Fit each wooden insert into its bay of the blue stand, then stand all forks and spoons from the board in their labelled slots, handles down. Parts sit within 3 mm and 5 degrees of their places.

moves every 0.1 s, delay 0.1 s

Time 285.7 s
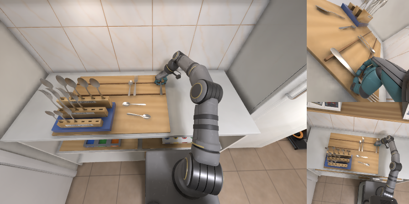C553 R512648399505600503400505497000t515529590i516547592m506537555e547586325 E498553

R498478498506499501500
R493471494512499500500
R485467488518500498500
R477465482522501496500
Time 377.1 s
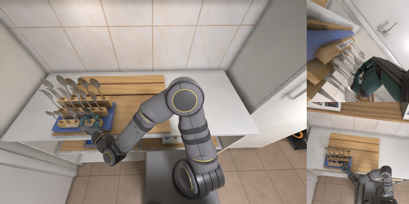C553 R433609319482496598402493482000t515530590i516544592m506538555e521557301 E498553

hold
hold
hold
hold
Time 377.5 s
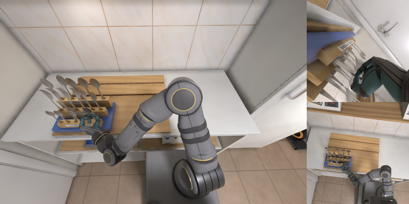C553 R433610319482496598402493482000t515530590i516544592m506538555e521558302 E498553

R501507502498500500500
R501515504496500500500
R501519504497500500500
R501519503500500500500
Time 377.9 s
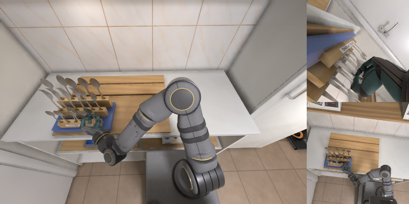C553 R433612319482498598402492482000t515530590i516544592m506538555e521559302 E498553

R501515501
R501512500t501503499
R501507501499500500500
R501504500497500500500
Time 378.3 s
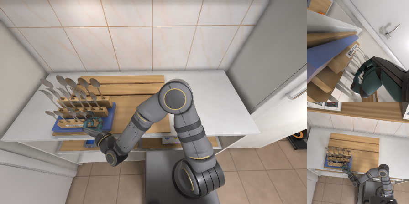C553 R433617320482498598402493482000t515530590i516544592m506538555e518562305 E498553

hold
R501501501
hold
hold
hold
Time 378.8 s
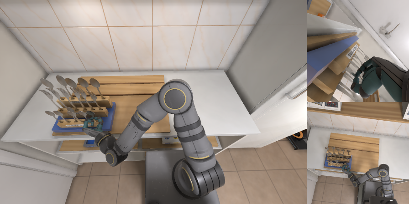C553 R433617320482500598402492482000t514530590i516544592m506538555e518562305 E498553

R501500501
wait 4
Rt501501500i500498499
Rt500499500i500501500
hold
Rt500498500i500502500
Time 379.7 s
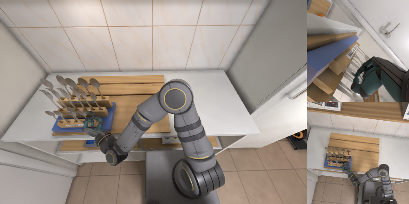C553 R433617320482500598402492482000t514529590i516545593m506538555e518562305 E498553

R501499500t500497500i500503500
Rt500496500i499507500m500500502
Rt500498500m500499504
Rt501500500i499504499m500500505
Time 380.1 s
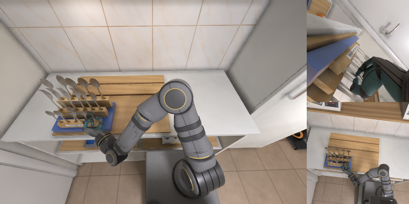C553 R433618320482500598402492482005t514526590i516549592m506537556e518562305 E498553

Rm500500504
Rm500500503
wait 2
R501500498m499500501
R501500494
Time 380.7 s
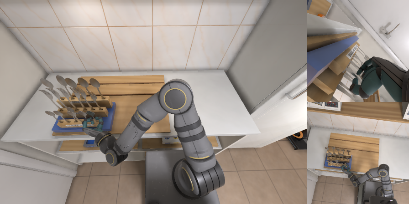C553 R433617320482500598402492482005t515527590i515552592m506537561e518562305 E498553

R501500486
R501500481
R501500483
hold
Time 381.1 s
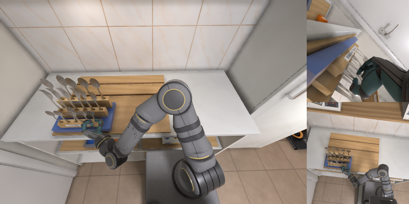C553 R433618316482500598402492482005t515527590i515552592m505537562e517562304 E498553

hold
R502499499
hold
hold
